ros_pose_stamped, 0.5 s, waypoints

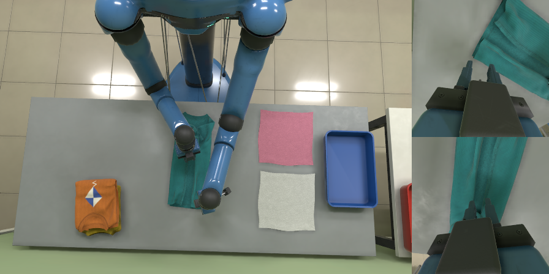R 457 -11 78, 27 5 -96, 31 -95 4, 23. L 649 57 81, 10 -10 -99, -96 -28 -7, 37. Base. Camera 600 58 1452, -17 0 -99, -3 100 1
right_pose: {position: {x: 0.4574, y: -0.0107, z: 0.0775}, orientation: {x: -0.977, y: -0.160, z: -0.140, w: 0.004}}
right_gripper: {position: 0.0232}
left_pose: {position: {x: 0.6485, y: 0.0569, z: 0.0813}, orientation: {x: 0.798, y: -0.599, z: 0.071, w: 0.011}}
left_gripper: {position: 0.0366}
base: {forward: 0.0000, left: 0.0000, turn_left: 0.000}

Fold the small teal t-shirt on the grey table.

right_pose: {position: {x: 0.5341, y: -0.0604, z: 0.0838}, orientation: {x: -0.914, y: -0.393, z: -0.102, w: -0.011}}
right_gripper: {position: 0.0292}
left_pose: {position: {x: 0.6513, y: 0.0488, z: 0.0760}, orientation: {x: 0.748, y: -0.662, z: 0.056, w: -0.001}}
base: {forward: 0.0000, left: -0.0001, turn_left: 0.000}
